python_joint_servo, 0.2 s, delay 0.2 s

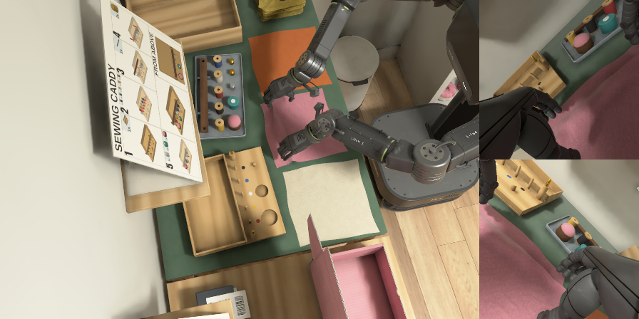R joints 98 19 -115 72 -110 50 -115, 672 -82 37, 0 0 -100, 100 3 0, 60, tips 13 3 104, 18 76 105, 3 76 105, -11 76 102, -23 77 91. L joints 94 22 -108 74 64 -56 66, 668 92 37, -1 0 -100, -100 -2 1, 56, tips 13 -6 104, 18 -75 105, 4 -75 105, -11 -76 102, -23 -77 91. Torso joints 613. Base. Camera 893 640 1458, -3 -36 -93, -98 20 -4
right.servo_j([1.714, 0.338, -2.014, 1.259, -1.923, 0.868, -2.006])
right.gripper.move(0.060)
right.move_thumb(0.013, 0.003, 0.104)
right.move_index(0.018, 0.076, 0.105)
right.move_middle(0.003, 0.076, 0.105)
right.move_ring(-0.011, 0.076, 0.102)
right.move_little(-0.023, 0.077, 0.091)
left.servo_j([1.642, 0.390, -1.877, 1.294, 1.110, -0.978, 1.156])
left.gripper.move(0.056)
left.move_thumb(0.013, -0.006, 0.104)
left.move_index(0.018, -0.075, 0.105)
left.move_middle(0.004, -0.075, 0.105)
left.move_ring(-0.011, -0.076, 0.102)
left.move_little(-0.023, -0.077, 0.091)
torso.move(0.613)
base.move(0.000, 0.000, 0.000)

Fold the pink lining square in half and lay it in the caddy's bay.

right.servo_j([1.744, 0.374, -2.021, 1.397, -1.973, 0.885, -1.936])
right.move_little(-0.024, 0.077, 0.092)
left.servo_j([1.664, 0.454, -1.884, 1.468, 1.039, -1.052, 1.306])
left.gripper.move(0.060)
left.move_thumb(0.013, -0.003, 0.104)
left.move_index(0.017, -0.076, 0.105)
left.move_middle(0.004, -0.076, 0.105)
left.move_ring(-0.011, -0.077, 0.102)
